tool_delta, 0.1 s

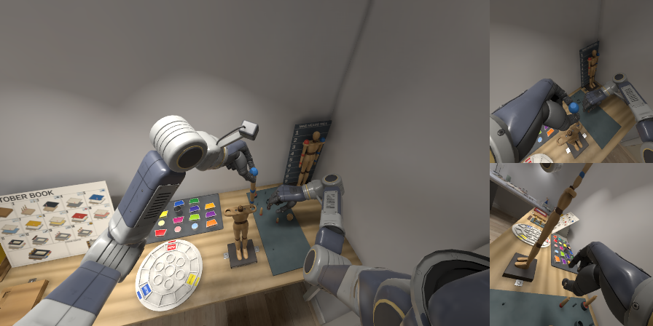R 115 649 421, -48 88 -4, -88 -47 7, 14, tips 15 26 125, 16 68 125, 7 43 74, -10 40 66, -22 39 60. L 19 356 335, 47 88 -5, -10 -1 -100, 3, tips 16 -33 124, 16 -57 126, 7 -45 62, -10 -43 56, -22 -41 51. Base. Camera 1633, 0 69 73, 100 0 0

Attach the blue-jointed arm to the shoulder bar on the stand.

R497483510512491490499t500500500i500500500m500500500r500500500l500500500 L500500500500500500497t501489497i502512496m500500500r500500500l501501501 B500500500
